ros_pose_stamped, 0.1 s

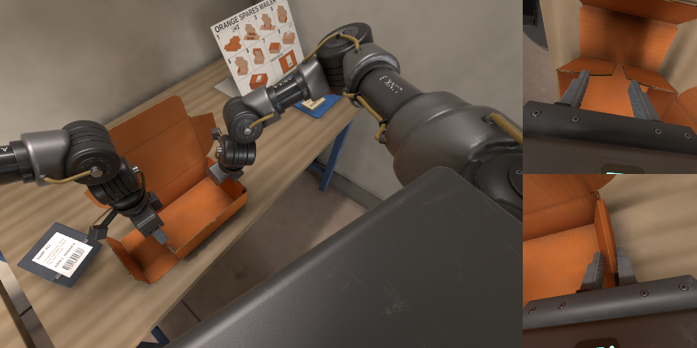R 542 -170 55, 41 11 -91, 23 -97 -1, 21. L 458 53 89, -7 -1 -100, 98 19 -7, 60. Base. Camera 103 -37 687, 49 -30 -82, -53 -85 0
right_pose: {position: {x: 0.5416, y: -0.1701, z: 0.0546}, orientation: {x: -0.969, y: -0.115, z: -0.215, w: 0.029}}
right_gripper: {position: 0.0206}
left_pose: {position: {x: 0.4583, y: 0.0534, z: 0.0887}, orientation: {x: -0.636, y: -0.771, z: 0.028, w: 0.022}}
left_gripper: {position: 0.0598}
base: {forward: 0.0000, left: 0.0000, turn_left: 0.000}

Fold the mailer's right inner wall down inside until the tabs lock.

right_pose: {position: {x: 0.5508, y: -0.1766, z: 0.0392}, orientation: {x: -0.970, y: -0.110, z: -0.217, w: 0.023}}
right_gripper: {position: 0.0119}
left_pose: {position: {x: 0.4567, y: 0.0529, z: 0.0710}, orientation: {x: -0.637, y: -0.770, z: 0.032, w: 0.025}}
left_gripper: {position: 0.0625}
base: {forward: 0.0000, left: 0.0000, turn_left: 0.001}
